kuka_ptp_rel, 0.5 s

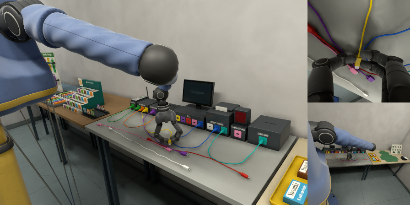R joints 13 72 -37 112 -79 -31 174, 478 -577 19, -1 -13 -99, 57 -81 10, 7, tips 0 -17 159, 15 11 158, -15 14 160. Torso joints 883. Base. Camera -368 -1119 570, 77 56 -31, 57 -82 -9

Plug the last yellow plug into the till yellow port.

PTP_REL {A1 8.56, A2 0.29, A3 -5.69, A4 3.68, A5 -1.58, A6 0.34, A7 -17.70}
GRIP(0.0)
